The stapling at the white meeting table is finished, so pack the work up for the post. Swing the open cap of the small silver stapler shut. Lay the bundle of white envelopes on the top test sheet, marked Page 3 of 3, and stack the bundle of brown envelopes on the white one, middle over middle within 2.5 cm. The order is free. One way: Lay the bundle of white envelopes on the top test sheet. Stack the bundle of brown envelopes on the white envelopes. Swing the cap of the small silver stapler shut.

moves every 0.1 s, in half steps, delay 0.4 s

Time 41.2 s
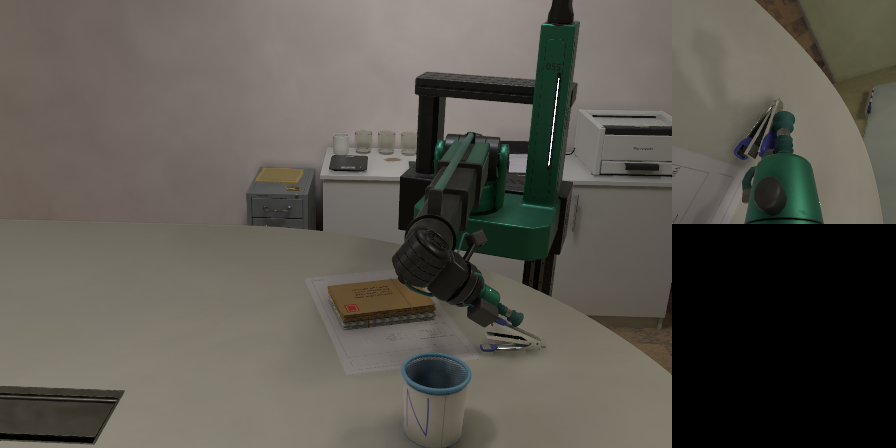C521 R573635500582557509556426462040e540610519

R498508501
hold
R500502500
hold
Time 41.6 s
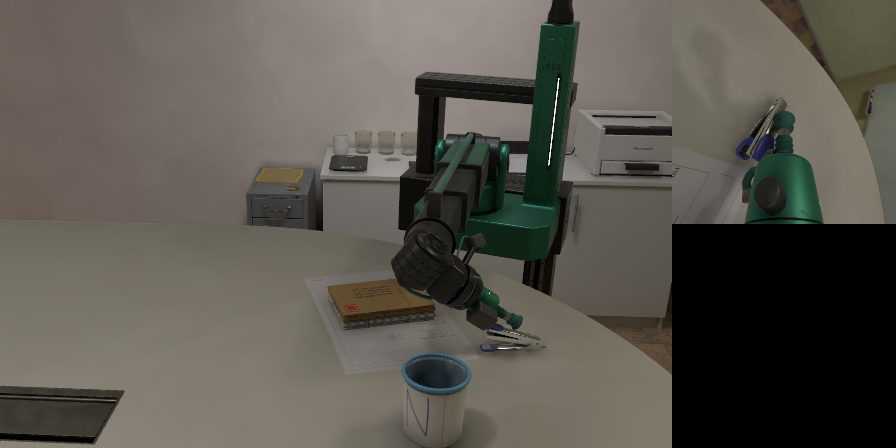C521 R573637500581557509556426462040e540612519

hold
R500496500500500506500
R500492500499500515500
R502494499498500524500
R502498499496500531500
R500500500495500535500
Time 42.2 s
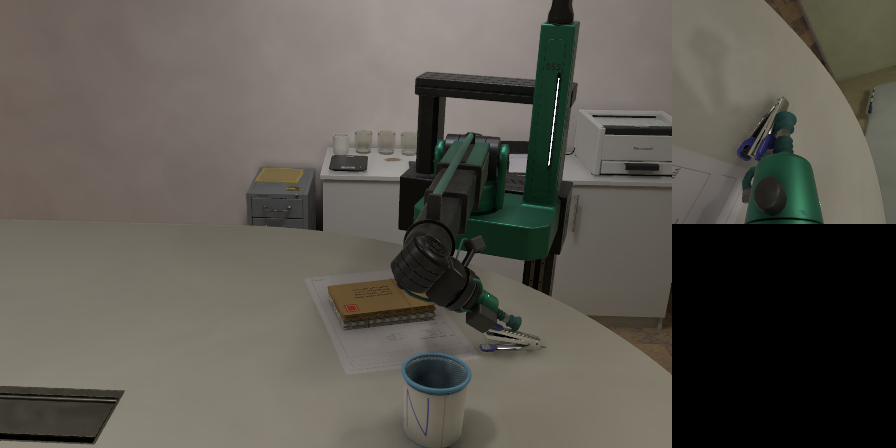C521 R573638500581557509556426462040e540613519

R500500500495498535500
R500500500497498535500
R500502500497500535500
R500502500496500537500
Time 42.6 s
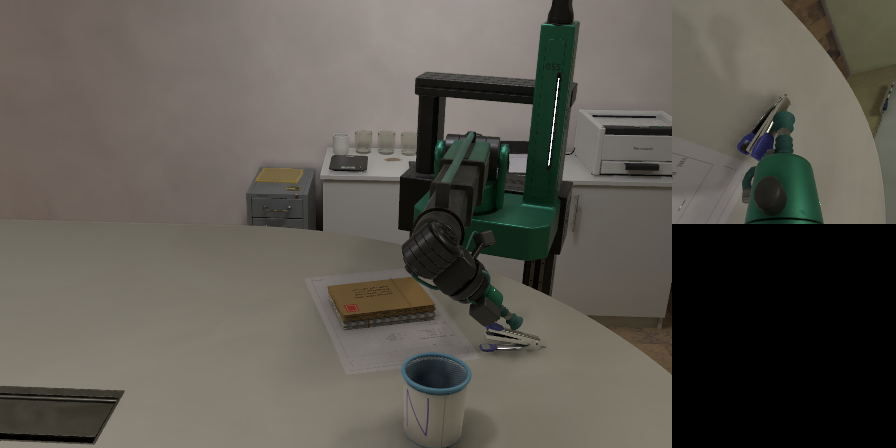C521 R573637499571570508567436463040e544606520

R498502501496500537500
R499502498496500537500
R499504498495500535500
R500504500495500535500
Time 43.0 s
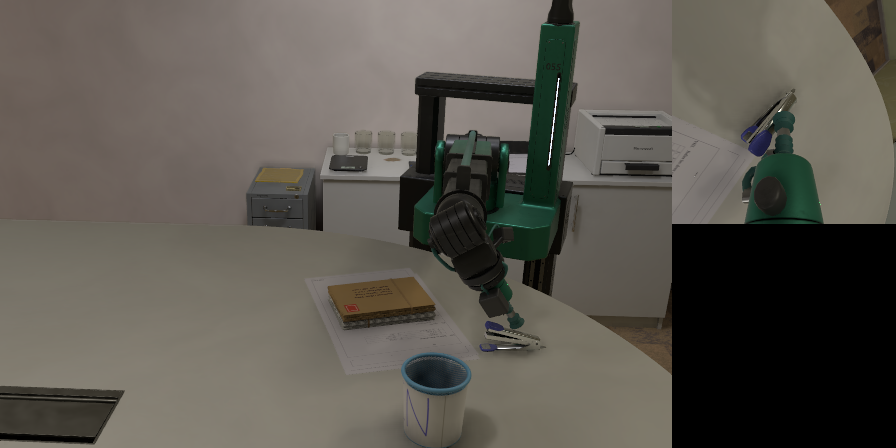C521 R573637499552585507581454465040e553600520

R498504501495500535500
R498504501498500537500
R500504500498498537500
R499504498495498535500
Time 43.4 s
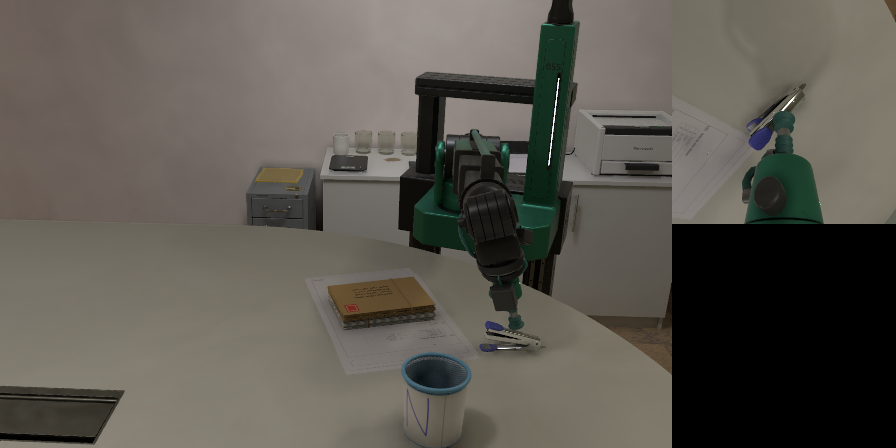C521 R573638499524597504592479466040e566595522

R500504500495500535500
R498506501497500535500
R500506500496500533500
R497508499498500524500
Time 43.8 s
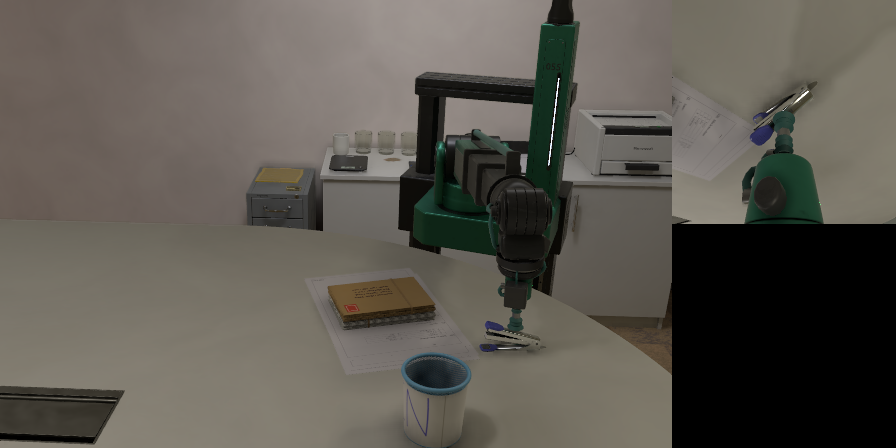C521 R572638499501600502594500467040e574595523

R497510499499500515500
R499506496
R500502494
R501502491
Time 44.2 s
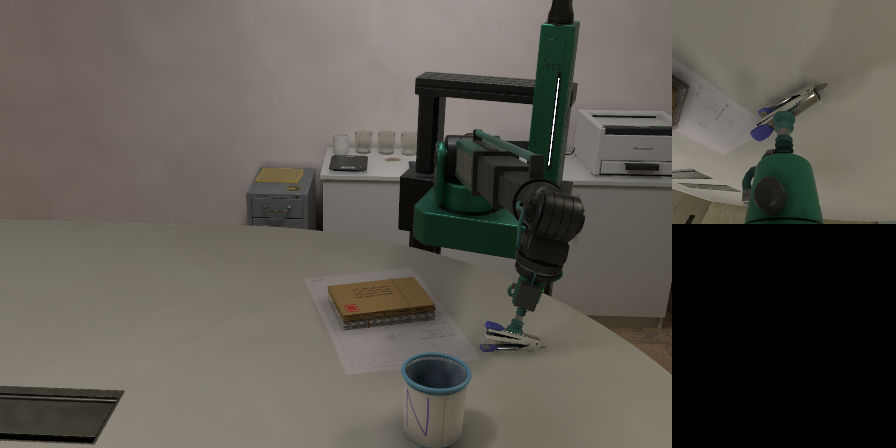C521 R572640499476597499592522467040e584597524

R501502491
R502502493
hold
hold
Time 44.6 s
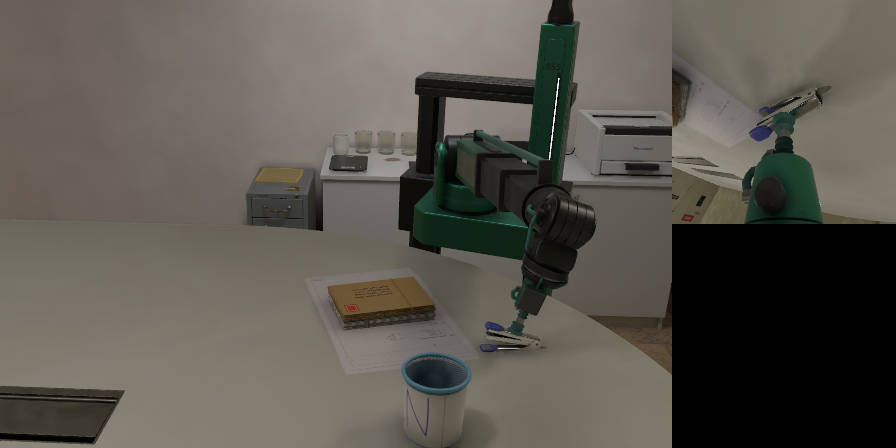C521 R572641499470595499590528467040e587599524

hold
R501500491
R500500481
R502502474498502501500
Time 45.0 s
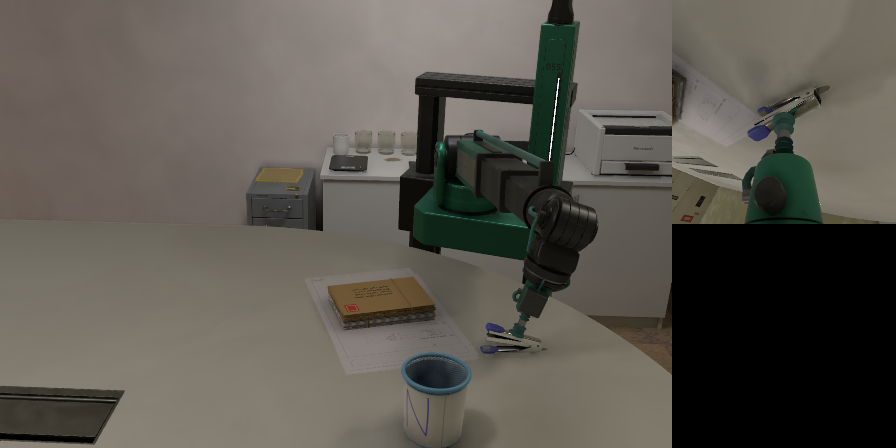C521 R572641497470595499590528467040e587599522

R501502472
R501500472500504500500
R499500471500506500500
R496502470500506500500
R492502471500506500500
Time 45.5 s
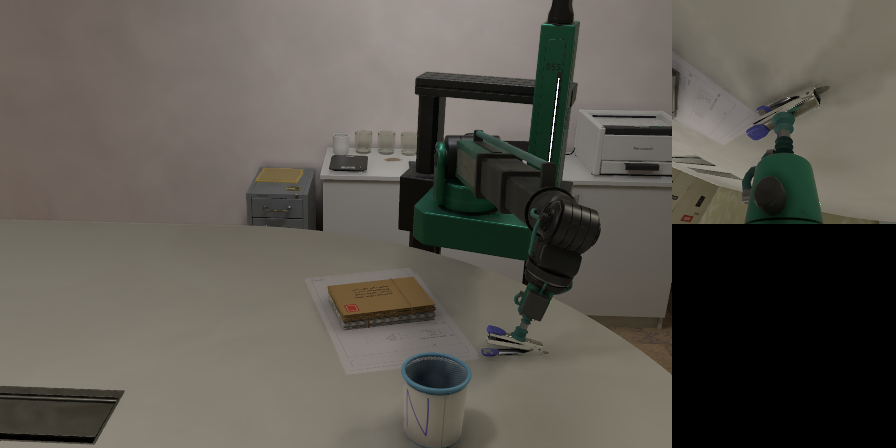C521 R572641494470595499590528466040e587599519

R489502474500506500500
R485500475500508500500
R482500479500508500500
R478500480500506500500
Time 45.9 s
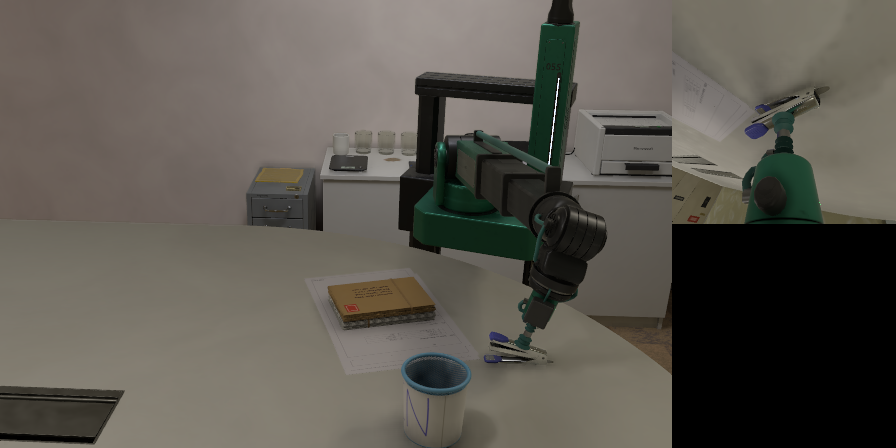C521 R572641488470595500588528463040e587599513

R480502484500504500500
R484502489
R489500493
hold
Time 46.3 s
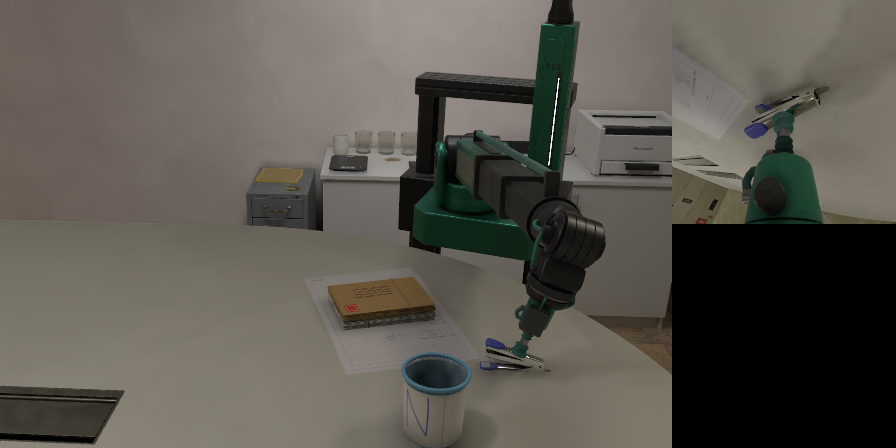C521 R569641483470595501586528458040e585599507

hold
hold
R500486500497500499500
R501472502495500497500
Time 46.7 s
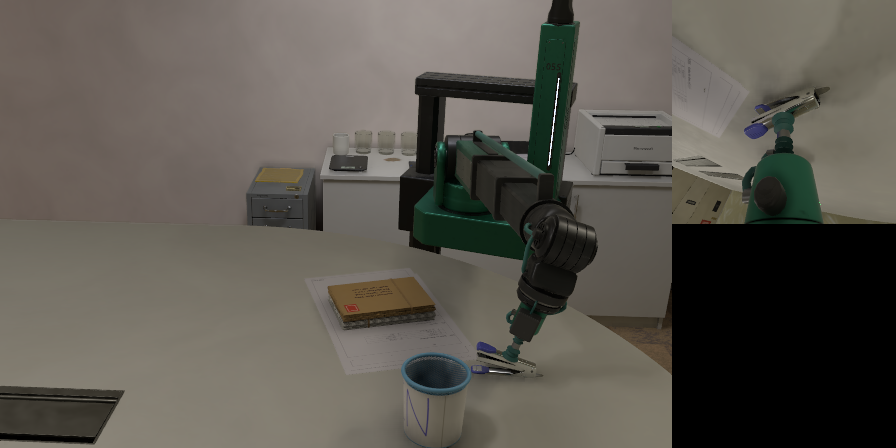C521 R566641481470595502586528457040e581599504

R500458506486498496500
R500452513477496495500
R500452525472496493500
R501458535470496491500
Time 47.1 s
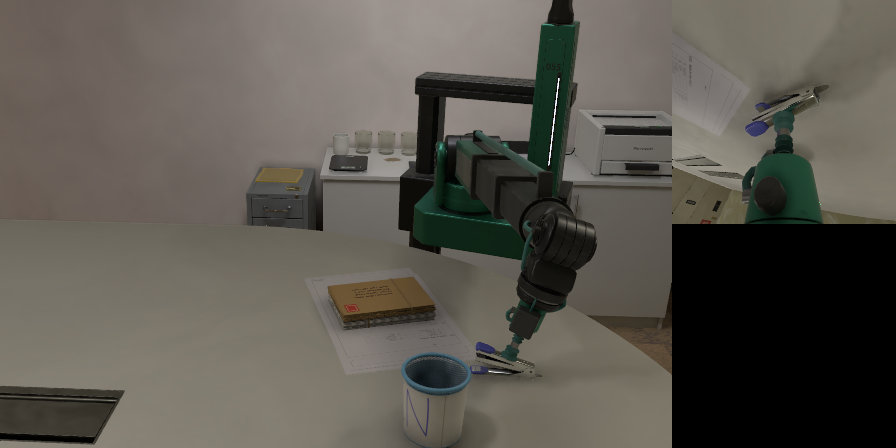C521 R566639480470595501586527456040e581598504

R503464539472496491500
R503472539474496492500
R501480534481498494500
R501486527489498498500
